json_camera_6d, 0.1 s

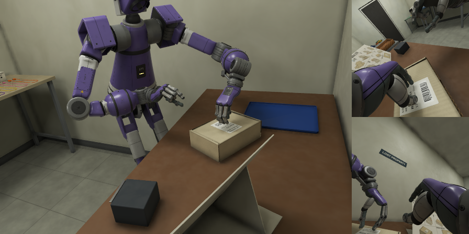R 22 -69 1060, 82 50 -26, 7 -54 -84, 20, tips 15 22 124, 15 71 125, 6 44 74, -10 40 66. L 207 5 1077, 11 89 43, 68 -39 62, 30, tips 15 -24 124, 21 -69 125, 4 -70 125, -13 -70 122. Base. Camera 611, -11 -90 -43
{"right": {"position": [0.022, -0.069, 1.060], "rotation": [0.564, -0.674, 0.477, 0.066, -0.539, -0.840], "gripper": 0.020, "thumb": [0.015, 0.022, 0.124], "index": [0.015, 0.071, 0.125], "middle": [0.006, 0.044, 0.074], "ring": [-0.010, 0.040, 0.066]}, "left": {"position": [0.207, 0.005, 1.077], "rotation": [-0.725, -0.224, 0.651, 0.679, -0.389, 0.623], "gripper": 0.030, "thumb": [0.015, -0.024, 0.124], "index": [0.021, -0.069, 0.125], "middle": [0.004, -0.070, 0.125], "ring": [-0.013, -0.070, 0.122]}, "base": [0.000, 0.000, 0.000]}

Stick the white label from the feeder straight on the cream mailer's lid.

{"right": {"position": [0.022, -0.068, 1.061], "rotation": [0.564, -0.674, 0.477, 0.066, -0.539, -0.840], "gripper": 0.020, "thumb": [0.015, 0.022, 0.124], "index": [0.016, 0.071, 0.125], "middle": [0.006, 0.043, 0.074], "ring": [-0.010, 0.040, 0.065]}, "left": {"position": [0.206, 0.009, 1.079], "rotation": [-0.725, -0.224, 0.651, 0.679, -0.389, 0.622], "gripper": 0.030, "thumb": [0.015, -0.024, 0.124], "index": [0.021, -0.069, 0.125], "middle": [0.004, -0.070, 0.125], "ring": [-0.013, -0.070, 0.122]}, "base": [0.000, 0.000, 0.000]}
